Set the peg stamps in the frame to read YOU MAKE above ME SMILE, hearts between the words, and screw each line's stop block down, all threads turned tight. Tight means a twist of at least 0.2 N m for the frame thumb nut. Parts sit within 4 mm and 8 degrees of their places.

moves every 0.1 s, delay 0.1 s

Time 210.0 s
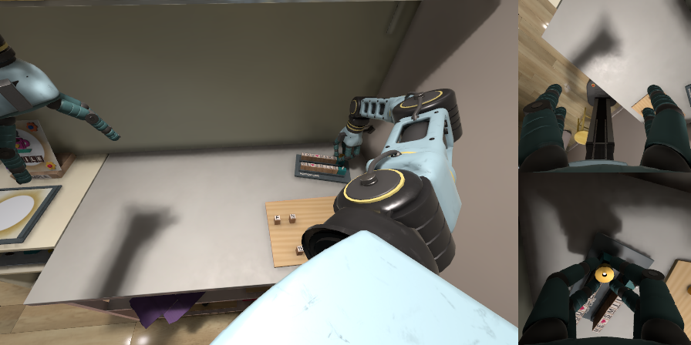C549 R590647400500600500544500410013t518485631i519515631m481515631r481485631e583557331 L424558315500600500568500574112t519566631i519434631m481434631r481566631e426518239

R500499498500426500500
R500499498500425500500
R500498498500425500500
R500498498500425500500
R500499498500425500500
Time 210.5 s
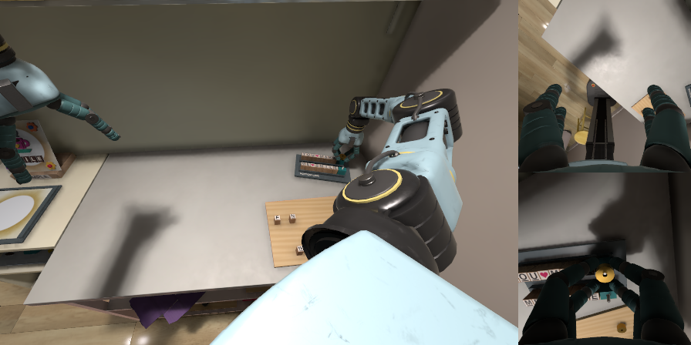C549 R590647400500600500600500492013t518485631i519515631m481515631r481485631e583557331 L424558314500600500568500574112t519566631i519434631m481434631r481566631e426518239

R500499498500426501500
R500499498500426501500
R500499498500425500500
R500499498500425500500
R500499499500425500500
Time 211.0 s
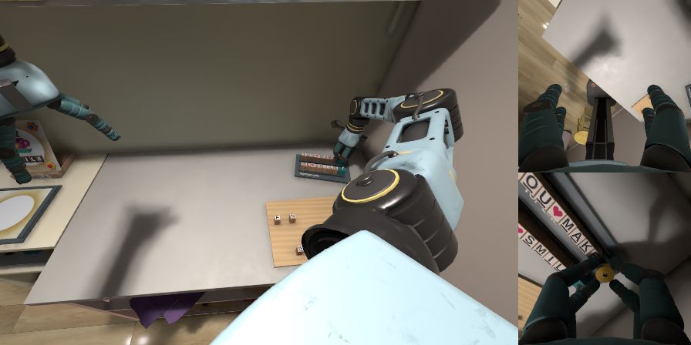C549 R590647400500600500557500582013t518485631i519515631m481515631r481485631e583557331 L424558315500600500568500574112t519566631i519434631m481434631r481566631e426518239

R500498499500425500500
R500499498500425500500
R500499498500425500500
R500499498500425500500
R500498498500425500500
